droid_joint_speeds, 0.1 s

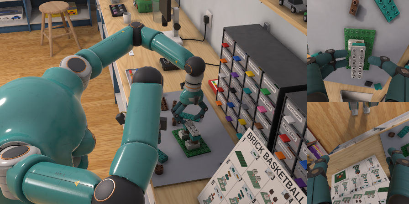R joints 124 63 -60 120 118 -101 6, 366 -102 277, 0 1 -100, 9 100 1, 126, tips 0 -75 146, 12 74 147, -12 74 147. L joints 94 84 -69 108 -82 85 69, 477 308 91, -4 -2 -100, 91 41 -5, 40, tips 0 29 129, 12 -28 131, -12 -28 131. Torso joints 402. Base. Camera 446 -827 955, -8 82 -57, 100 9 -1

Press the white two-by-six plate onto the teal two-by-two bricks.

[-0.06, 0.00, -0.02, 0.02, -0.03, 0.03, -0.01, 0.00, 0.000, 0.000, 0.000, 0.000, 0.000, 0.000, 0.000, 0.000, 0.000, 0.17, -0.06, -0.30, 0.06, -0.08, -0.16, 0.13, 0.84, 0.000, -0.080, 0.000, 0.000, 0.080, 0.000, 0.000, 0.080, 0.000, 0.014, 0.000, 0.000, 0.00]
